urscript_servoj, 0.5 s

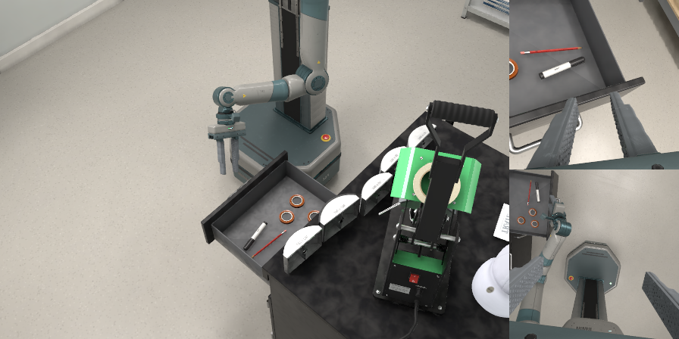R joints 147 -8 -115 40 -30 115 -131, 519 59 1031, 0 0 -100, 0 -100 0, 128. L joints 11 15 -22 100 -19 -88 102, 612 323 230, 46 45 -77, 89 -24 39, 42. Torso joints 814. Camera 1329 1315 1767, -40 -47 -79, -70 71 -7
servoj([2.5680, -0.1334, -1.9999, 0.7023, -0.5177, 2.0077, -2.2867]) # right
rq_move(0) # right
servoj([0.1999, 0.2562, -0.3863, 1.7481, -0.3245, -1.5400, 1.7859]) # left
rq_move(172) # left
set_torso([0.814])

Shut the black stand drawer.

servoj([2.5671, -0.1356, -2.0000, 0.6974, -0.5178, 2.0102, -2.2879]) # right
servoj([0.2776, 0.0830, -0.3913, 1.3208, -0.3575, -1.5354, 1.9043]) # left
